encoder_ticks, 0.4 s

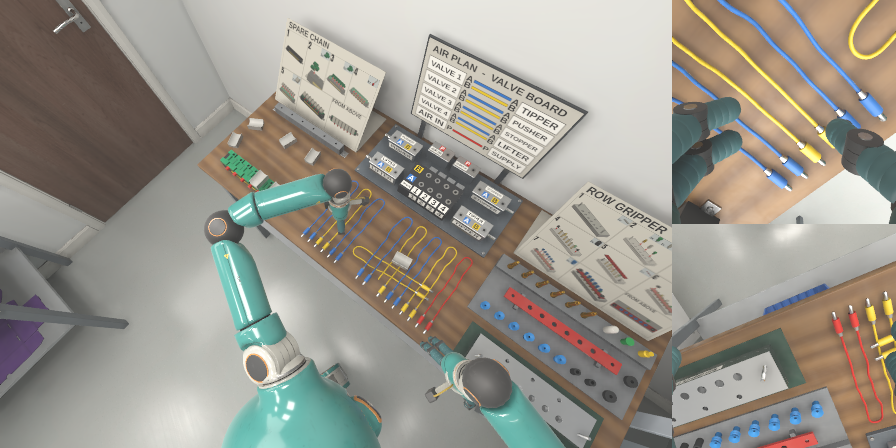R joints 126 39 -55 103 112 -108 8, 372 11 1088, 0 0 -100, 0 100 0, 126, tips 0 -75 146, 12 74 147, -12 74 147. L joints -31 102 60 102 -76 93 -103, 380 503 961, -1 0 -100, -47 -88 1, 53, tips 0 35 145, 12 -35 146, -12 -34 146. Torso joints 406. Base. Camera 219 157 1905, 14 34 -93, 86 -51 -6
3484,2493,1418,3218,3324,814,2142,126,0,-75,146,12,74,147,-12,74,147,1698,3209,2730,3203,1182,3106,875,53,0,35,145,12,-35,146,-12,-34,146,406,0,0,2048

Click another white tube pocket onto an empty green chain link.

3484,2493,1418,3218,3325,814,2143,126,0,-75,146,12,74,147,-12,74,147,1700,3366,2679,3218,1252,2998,835,53,0,35,145,12,-35,146,-12,-35,146,406,0,0,2048
